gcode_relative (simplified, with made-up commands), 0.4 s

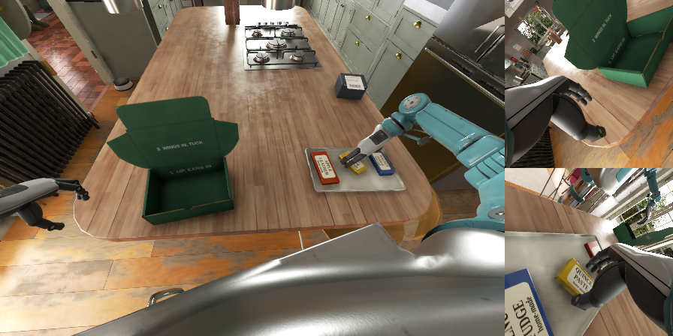R 371 -501 951, 17 4 -98, -19 98 1, 63, tips 15 8 124, 21 86 126, 4 86 125. L 399 342 1058, 0 0 -100, -87 50 0, 60, tips 15 -9 124, 21 -84 125, 4 -84 126. Base. Head -18 55. Camera 102 -23 1475, 55 -18 -82, -31 -95 0

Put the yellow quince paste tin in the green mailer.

T1 G91 G1 X0.0 Y0.1 Z-8.9 A0.0 B0.0 C0.0 S62.1
T1 M100 (thumb) 0.1 1.5 0.0
T1 M100 (middle) 0.0 -1.6 0.0
T2 G91 G1 X0.0 Y0.0 Z0.0 A0.0 B0.0 C0.0 S60.1
